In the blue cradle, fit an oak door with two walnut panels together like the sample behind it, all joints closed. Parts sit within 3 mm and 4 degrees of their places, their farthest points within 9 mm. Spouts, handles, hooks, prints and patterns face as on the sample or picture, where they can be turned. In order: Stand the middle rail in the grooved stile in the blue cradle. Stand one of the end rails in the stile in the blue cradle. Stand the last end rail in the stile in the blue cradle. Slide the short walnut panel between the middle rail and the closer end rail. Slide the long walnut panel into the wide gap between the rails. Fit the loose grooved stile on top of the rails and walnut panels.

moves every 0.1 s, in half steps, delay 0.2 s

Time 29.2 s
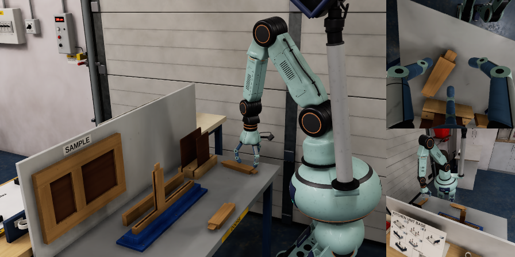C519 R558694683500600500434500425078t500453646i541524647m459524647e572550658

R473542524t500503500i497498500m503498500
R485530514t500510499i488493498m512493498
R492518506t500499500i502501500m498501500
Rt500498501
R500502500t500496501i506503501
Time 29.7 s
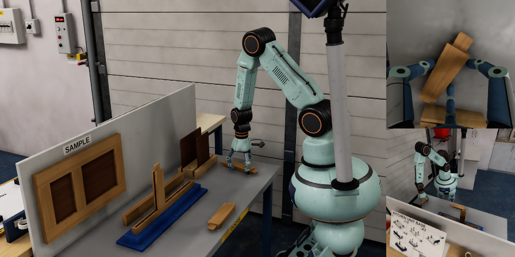C519 R550705689501600500434500425066t500458646i535520646m465520646e564560666

hold
Rt500506500i495497501m505497501
Rt500512499i490494500m510494500
Rt500512500i490494500m510494500
Rt500499500i489494500m504498500
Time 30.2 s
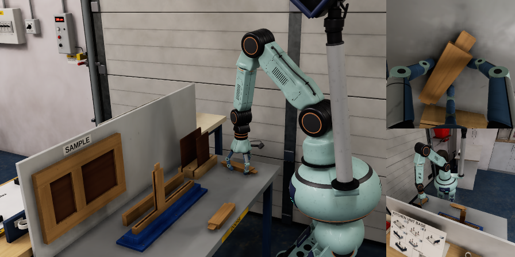C519 R549706689500600500434500425070t500457647i537522647m463521646e563561666

Rt500507498i492494498m507494498
Rt500523492i477484489m524484489
Rt500538483i466478477m537476476
Rt500541480i467476475m535475474
Rt500542479i480476483m520475483
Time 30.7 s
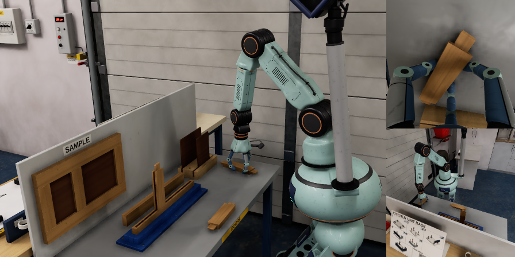C519 R549706689501600500434500425049t500462647i524517645m476517645e563561666

Rt500539481i492475490m507474490
Ri494474491m505473491
Ri495473491m504472490
Ri497473491m503472490
R500498500
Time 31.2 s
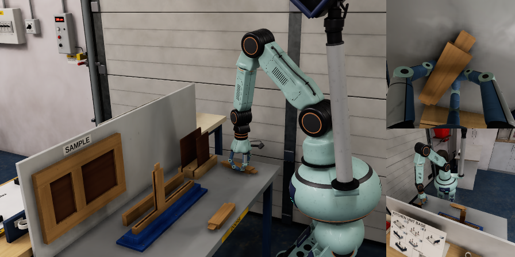C519 R549706689500600500434500425032t500463646i507516640m494516640e563561666

R500488500500498500500i484479483m516479483
R500476500498494499500
R498460499500486497500
R496446499501478496500
R493442496501470493500
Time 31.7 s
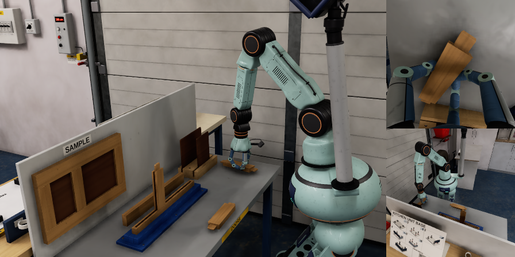C519 R549703689501600500435500424032t500463646i506516639m494516639e564559665

R491446495504464490500
R490450494505464488500
R488454492505464488500
R487458491505464488500
R485458490506466487500
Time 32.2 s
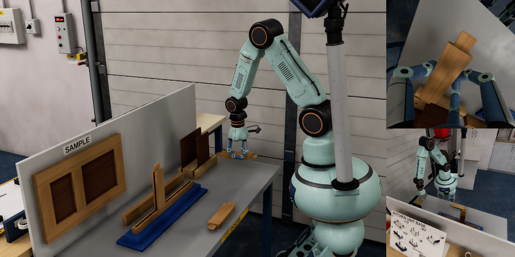C519 R548689688508600503460506409032t500463646i506517639m494517639e570550655

R484462488508466485500
R484464488508466485500
R482464487510466485500
R481466486510466485500
R481468486512466486500
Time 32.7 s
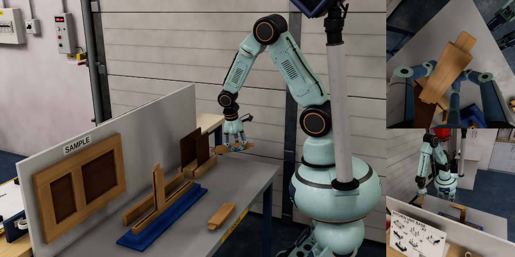C519 R544678686517597514493515401032t500463646i506517639m494517639e572545646

R481470486512466486500
R480472483512468486500
R480472483513468485500
R480474483513470485500
R479476481515470486500
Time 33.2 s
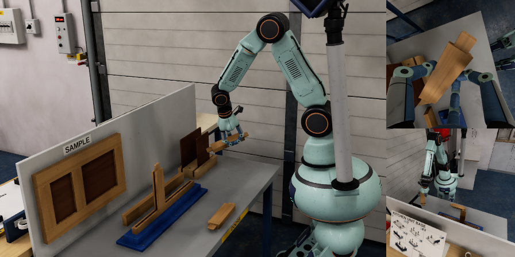C519 R539669682523592532528525407032t500463646i506517639m494517639e573543638

R479476481516468488500
R480476480518468486500
R480478480518470486500
R479480481516470488500
R479480481518468486500
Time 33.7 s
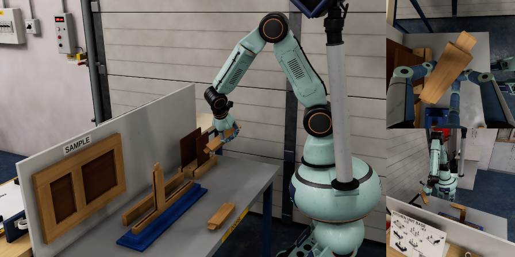C519 R533661678522582552558532425032t500463646i506517639m494517639e572542632

R480480480519470487500
R479480479521470489500
R479482479521470489500
R479484479521470489500
R479484479521470489500
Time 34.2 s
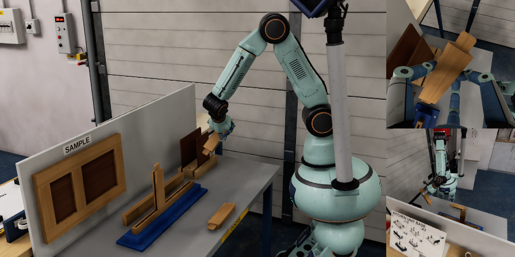C519 R527655673513569571580535451032t500463646i506517639m494517639e571542626

R479484479519470490500
R477484477522470490500
R477486477524470491500
R477488477522470493500
R477488477522470493500
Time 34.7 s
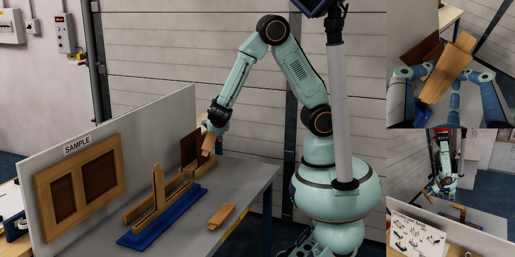C519 R521650668497553585593532483032t500463646i506517639m494517639e568544621

R477488477522470493500
R474490475524470494500
R476490473522470496500
R476492473522470496500
R474492475522470496500
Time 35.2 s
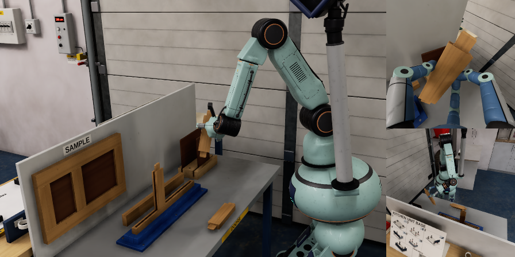C519 R513647661474535590595526517032t500463646i506517639m494517639e564546616

R473496473523468499500
R473498471521468500500
R470502468520468499500
R470504468520468499500
R470510468520466502500
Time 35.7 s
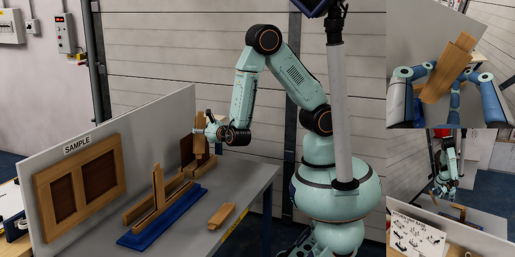C519 R505644653449517584586517549032t500463646i506517639m494517639e559550612

R470518468518466500500
R471530469517466499500
R474540472514464499500
R479552479511464499500
R486558485508466499500
